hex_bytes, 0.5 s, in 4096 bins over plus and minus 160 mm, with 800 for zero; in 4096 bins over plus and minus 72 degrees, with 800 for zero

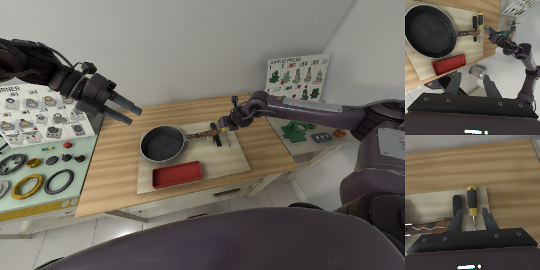R 127 537 476, -11 82 56, 98 0 19, 46. L -212 293 289, 67 75 1, 75 -67 1, 52. Base. Camera 633, 0 80 60, 100 0 0

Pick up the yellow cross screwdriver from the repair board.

7DE801A9F8058097F4960800800800800800800880800800800
